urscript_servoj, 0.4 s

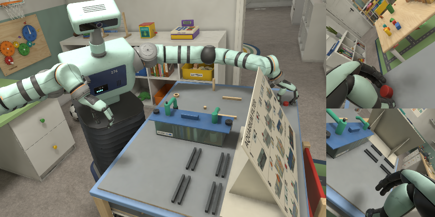R joints 98 79 -51 137 108 -90 82, 461 -129 921, -1 -1 -100, 87 50 -1, 37, tips 12 14 104, 20 64 105, 5 64 105. L joints 70 76 -42 52 77 -76 70, 657 625 784, 0 0 -100, -62 -79 0, 33, tips 13 -16 105, 20 -62 106, 5 -62 105. Torso joints 96. Base. Camera 1160 -258 1364, -75 40 -52, 52 84 -11
servoj([1.7100, 1.3848, -0.8842, 2.3976, 1.8805, -1.5762, 1.4357]) # right
rq_move(138) # right
set_thumb([0.012, 0.014, 0.104]) # right
set_index([0.020, 0.064, 0.105]) # right
set_middle([0.005, 0.064, 0.105]) # right
servoj([1.2223, 1.3179, -0.7361, 0.9025, 1.3454, -1.3218, 1.2272]) # left
rq_move(150) # left
set_thumb([0.013, -0.016, 0.105]) # left
set_index([0.020, -0.062, 0.106]) # left
set_middle([0.005, -0.062, 0.105]) # left
set_torso([0.096])
set_base([0.000, 0.000, 0.0000])

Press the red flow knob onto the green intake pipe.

set_middle([0.005, 0.065, 0.105]) # right
servoj([1.2238, 1.3166, -0.7363, 0.9009, 1.3449, -1.3215, 1.2265]) # left
rq_move(186) # left
set_thumb([0.013, -0.021, 0.105]) # left
set_index([0.020, -0.055, 0.106]) # left
set_middle([0.005, -0.057, 0.105]) # left
